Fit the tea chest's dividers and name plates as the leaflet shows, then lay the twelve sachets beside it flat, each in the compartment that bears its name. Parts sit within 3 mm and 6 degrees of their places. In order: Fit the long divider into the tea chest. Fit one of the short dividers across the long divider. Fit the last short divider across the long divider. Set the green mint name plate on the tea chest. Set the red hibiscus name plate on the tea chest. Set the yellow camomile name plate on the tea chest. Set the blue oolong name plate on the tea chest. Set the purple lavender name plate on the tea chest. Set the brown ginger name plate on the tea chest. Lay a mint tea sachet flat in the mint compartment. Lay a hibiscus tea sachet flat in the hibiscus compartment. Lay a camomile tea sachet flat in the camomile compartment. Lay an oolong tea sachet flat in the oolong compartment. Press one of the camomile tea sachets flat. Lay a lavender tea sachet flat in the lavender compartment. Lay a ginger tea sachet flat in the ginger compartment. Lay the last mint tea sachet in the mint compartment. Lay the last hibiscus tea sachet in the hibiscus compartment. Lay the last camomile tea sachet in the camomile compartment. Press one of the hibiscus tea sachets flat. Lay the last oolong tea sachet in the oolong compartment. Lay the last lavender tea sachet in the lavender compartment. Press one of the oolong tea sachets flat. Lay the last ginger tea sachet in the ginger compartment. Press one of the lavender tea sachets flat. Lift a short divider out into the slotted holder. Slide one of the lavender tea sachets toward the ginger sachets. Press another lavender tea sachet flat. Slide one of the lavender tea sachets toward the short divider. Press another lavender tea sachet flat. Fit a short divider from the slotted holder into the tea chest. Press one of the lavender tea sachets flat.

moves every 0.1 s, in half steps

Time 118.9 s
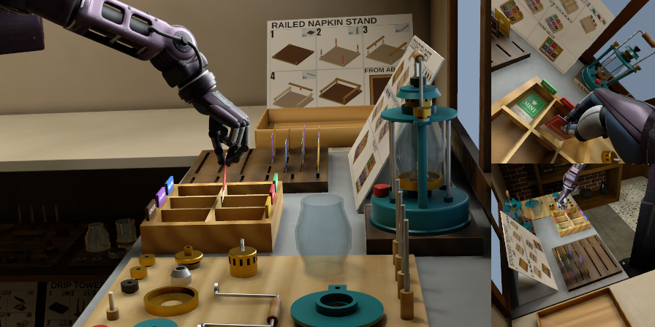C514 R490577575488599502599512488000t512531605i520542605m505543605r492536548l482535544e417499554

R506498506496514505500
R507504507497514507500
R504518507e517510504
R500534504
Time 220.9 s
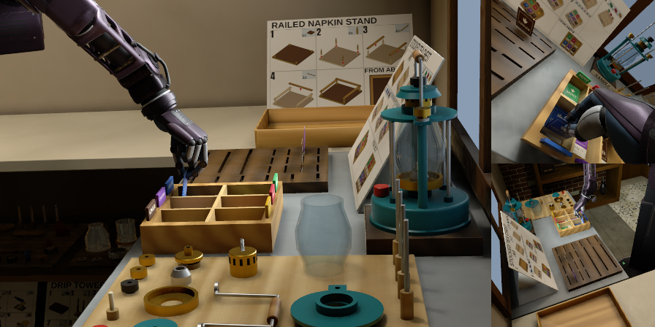C514 R471587596487599504596514477000t512532605i520542606m506544604r492536548l482534544e424499556

Rt501503500m500499500
Rt500499500i500501500m500501500
R501500502t500496500i499503501m501503500
Rt500495499i500505500m500505499
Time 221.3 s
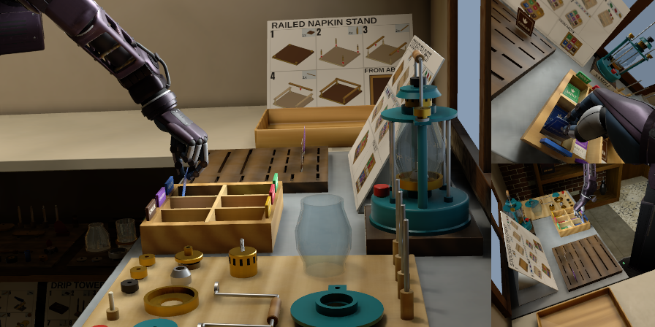C514 R471587596487599504596514477003t512529605i519543606m506547604r492536548l482534544e424499556

Rt500491499i500512499m500510500r500500502l500500501
Rt500495500i500512500m500507501r500500503
Ri500507498m500504501r500499503l500499504
Ri500504499
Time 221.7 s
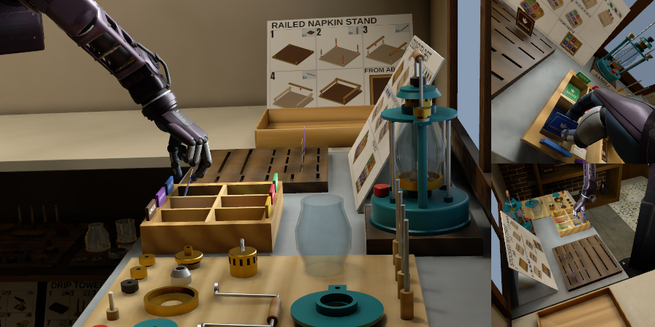C514 R471587596487599504596514477018t512523605i519554605m506554605r492535551l482533547e424499556

Rr500498503l500499503
Rr500498503l501499502
R499496503l500500501
R501490502r500500502l500500501
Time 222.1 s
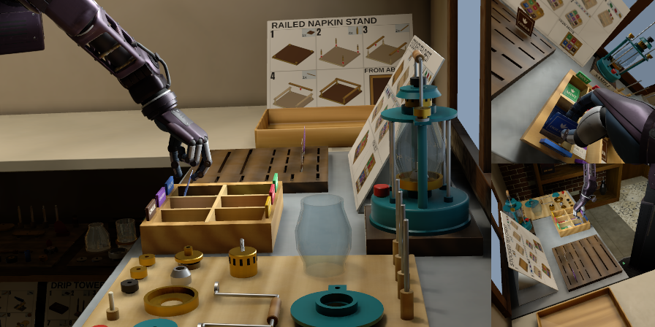C514 R471587596487599504596514477019t512523605i519555605m506554605r492533554l482533549e424499556

R501476502
R504462507
R518460531499498498500
R536464560
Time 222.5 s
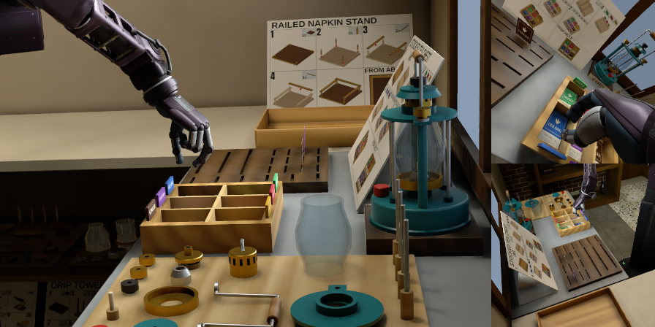C514 R473581599487599503597513478019t512523605i519555605m506554605r492534555l482533550e422497556

R554478587499496498500
R563488598499496498500
R565494601499496498500
R563496602499496498500
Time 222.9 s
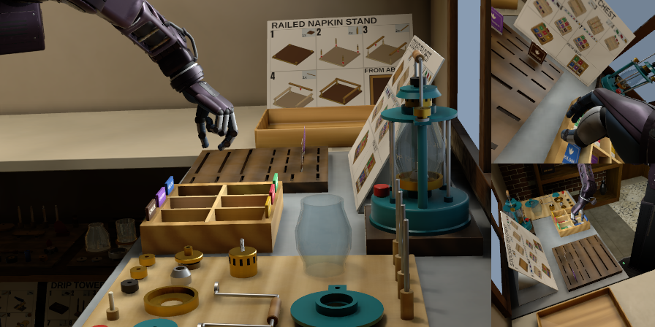C514 R485578617488599502597512480019t512523605i519555605m506554605r492534555l482533550e441500563

R562498600501496497500
R563500602500496496500
R563500602500496496500
R562500600499496498500e581506588
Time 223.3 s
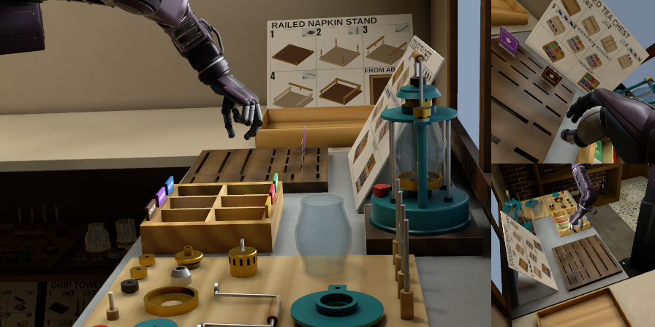C514 R497579636490599502598511482019t512523605i519555605m506554605r492534555l482533550e459503577

R561498599501496497500e570500586
R562496600500496496500
R562498600500494496500
R562498600
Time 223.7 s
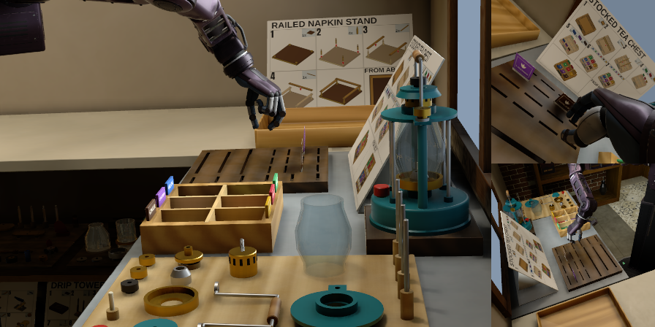C514 R507578652491600501598509485019t512523605i519555605m506554605r492534555l482533550e472504595

R561500599501496497500
R558500598501496497500
R558500598500496496500e527506601
R558500594500496496500
